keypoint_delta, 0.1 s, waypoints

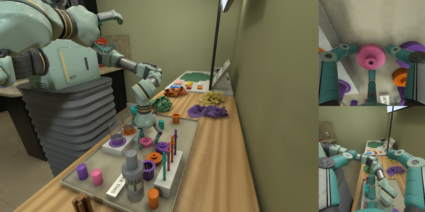R -158 -43 527, 37 0 93, 80 51 -32, 71, tips 0 -43 146, 38 22 147, -38 22 146. L -67 408 557, 0 100 0, 100 0 -3, 69, tips 0 42 146, 37 -21 146, -37 -21 146. Base. Camera 431, -1 39 92, 100 2 0

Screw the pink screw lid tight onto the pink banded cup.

R500500500504502499496498502t500500500i500500500m500500500 L500501500479499501521499500t500489499i487508498m514507498 B500500500
